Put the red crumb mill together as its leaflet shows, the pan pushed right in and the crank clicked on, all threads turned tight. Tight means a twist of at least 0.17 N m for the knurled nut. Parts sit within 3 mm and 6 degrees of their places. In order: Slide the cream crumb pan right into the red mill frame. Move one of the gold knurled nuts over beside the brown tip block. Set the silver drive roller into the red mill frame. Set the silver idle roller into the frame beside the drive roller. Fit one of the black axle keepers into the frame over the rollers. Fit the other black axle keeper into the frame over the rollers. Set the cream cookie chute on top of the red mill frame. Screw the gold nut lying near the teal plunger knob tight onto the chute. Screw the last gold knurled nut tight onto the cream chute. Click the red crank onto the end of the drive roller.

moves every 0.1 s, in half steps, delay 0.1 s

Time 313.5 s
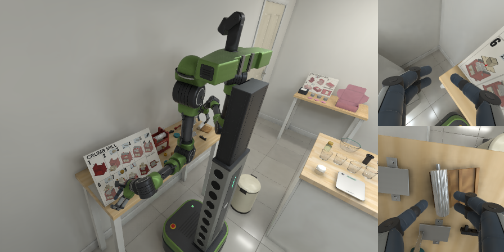C532 R554727637499600500589500454045t500468646i512530646m488530647e579682544 L433715402437577487480500598032t500525645i512476646m488476647e513682467

hold
hold
R500508500
R500518500
R500532500
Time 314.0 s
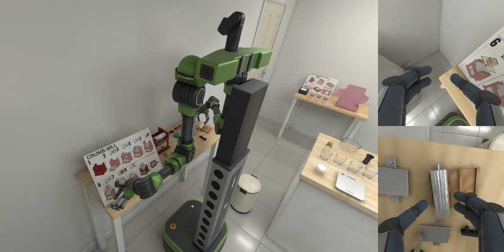C532 R554728637500600500589500454045t500468646i512530646m488530647e579682544 L433715402437577487480500598032t500525645i512476646m488476647e513682467

R500542500
R500542500
R502536499
R502526499
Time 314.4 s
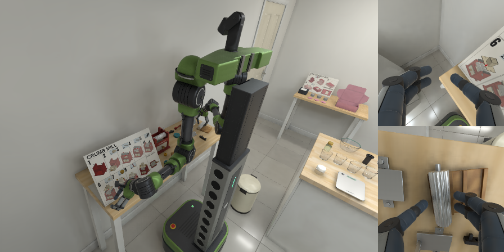C532 R553735637500600500589500454045t500468646i512530646m488530647e579682543 L433715402437577487480500598032t500525645i512476646m488476647e513682467

R502518499
hold
hold
hold
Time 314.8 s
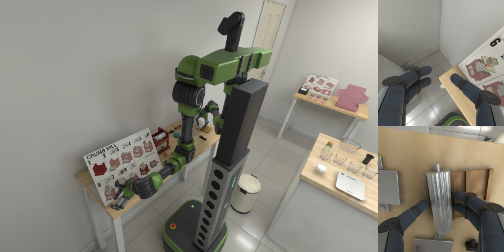C532 R554738637500600500589500454045t500468646i512530646m488530647e579682543 L433715402437577487480500598032t500525645i512476646m488476647e513682467

Rt500505500i500496500m500495500
Rt500511500i500490500
Rt500506500m500495500
Rt500506500i500495500m500495500
Rt500501500i500501500m500495500
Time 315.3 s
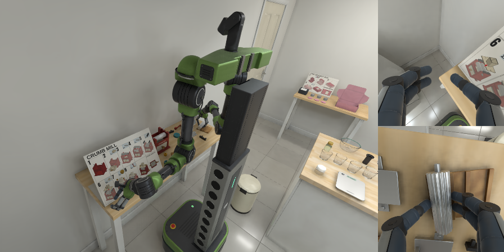C532 R554738637500600500589500454033t500475646i512524647m488526647e579682543 L433715402437577487480500598032t500525645i512476646m488476647e513682467

Rt500506498i500495499m500496499
Rt500517494i500487496m500489496
Rt500525489i500479493m500482493
hold
R502490499
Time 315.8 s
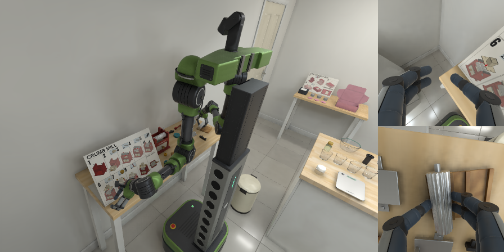C532 R554738637500600500589500454029t500478645i512524647m488524646e579682543 L433715402437577487480500598032t500525645i512476646m488476647e513682467

R502480499t500522491m500482494
R502466499i500479493m500481494
R502456499t500523491
R502454499
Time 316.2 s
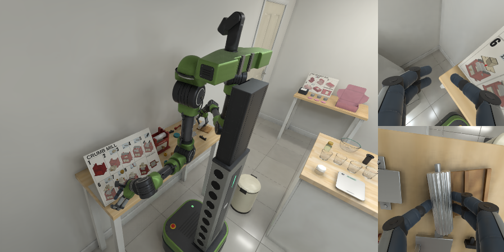C532 R554734637500600500589500454028t500478645i512524647m488524646e579682543 L433715403437577487480500598032t500525645i512476646m488476647e513682467

R502464499
hold
R502490499
hold
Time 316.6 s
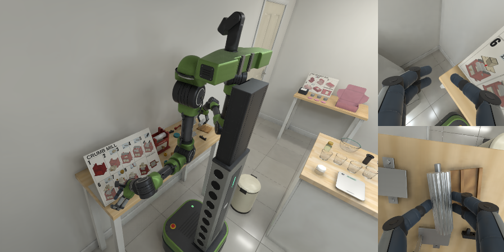C532 R554729637500600500589500454028t500478645i512524647m488524647e579682544 L433715402437577487480500598032t500525645i512476646m488476647e513682467

hold
hold
R499482498502496499500t500522492
R495466496503492498500
R485448493506484495500
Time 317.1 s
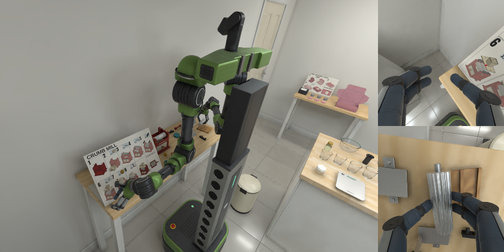C532 R553728637500600500589500455028t500478645i512524647m488524646e579682544 L433715403437577487480500598032t500525645i512476646m488476647e513682467

R475438489510474493500
R468438486514464492500
R464446484516460491500
R463456483516458491500t500521492i500481493m500483494
